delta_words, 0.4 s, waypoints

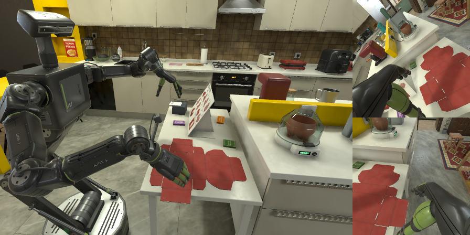R -7 457 528, -4 83 55, 94 22 -27, 96, tips 15 -12 123, 21 106 124, 4 106 125, -13 107 122, -28 104 102. L -34 318 946, 0 100 0, -100 0 6, 96, tips 15 12 123, 21 -106 124, 4 -106 125, -13 -107 122, -28 -104 102. Base. Camera 1394, 1 43 90, 100 -2 0

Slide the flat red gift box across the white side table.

R right 53 down 29 away 94 tipnear 24 ccw 13 tipleft 2 L away 1 tipaway 0 B500500500
